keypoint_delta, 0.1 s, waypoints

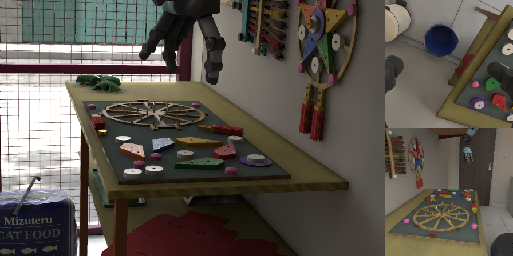R 6 201 1287, 0 100 0, -61 0 79, 107, tips 0 -70 176, 30 122 159, 0 60 178, -30 122 159. Base. Camera 517, 1 25 97, 100 -5 0

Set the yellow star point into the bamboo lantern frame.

R500500500485500519515500481t500511500i500502499m500484500r500502499
